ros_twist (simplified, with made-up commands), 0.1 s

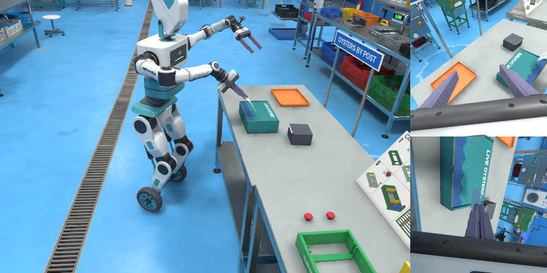R 596 -43 218, 65 37 -66, 58 32 75, 0. L 517 374 374, 80 -17 -57, -21 -98 0, 100. Base. Camera 1068 -1672 972, -34 78 -52, 91 42 2

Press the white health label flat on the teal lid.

right_twist: {linear: {x: -0.003, y: 0.007, z: 0.001}, angular: {x: 0.00, y: 0.00, z: 0.00}}
right_gripper: {position: 0.000}
left_twist: {linear: {x: -0.002, y: 0.005, z: 0.002}, angular: {x: 0.00, y: 0.00, z: 0.00}}
left_gripper: {position: 0.100}
cmd_vel: {linear: {x: 0.008, y: 0.001}, angular: {z: 0.02}}
